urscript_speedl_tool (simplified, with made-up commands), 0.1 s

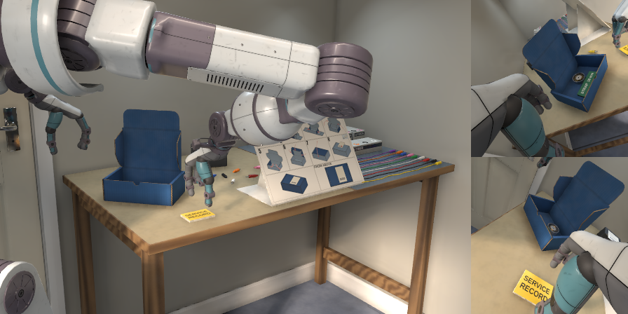R -98 492 1375, 0 100 0, -56 0 83, 50, tips 22 10 153, 22 106 155, 8 55 93. L -508 384 1507, 0 100 0, -71 0 -70, 74, tips 21 -11 153, 30 -105 155, 6 -106 155. Base. Camera 557, 0 26 96, 100 -1 0

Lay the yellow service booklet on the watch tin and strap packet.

right: speedl(in_tool([0.019, 0.010, 0.198, 0.00, 0.00, 0.00]), a=5)
right: rq_move(148)
right: set_thumb([0.000, 0.000, 0.000])
right: set_index([0.000, 0.000, 0.000])
right: set_middle([0.000, 0.000, 0.000])
left: speedl(in_tool([0.000, 0.000, 0.000, 0.00, 0.00, 0.00]), a=5)
left: rq_move(96)
left: set_thumb([0.000, 0.000, 0.000])
left: set_index([0.000, 0.000, 0.000])
left: set_middle([0.000, 0.000, 0.000])
set_base([0.000, 0.000, 0.00])
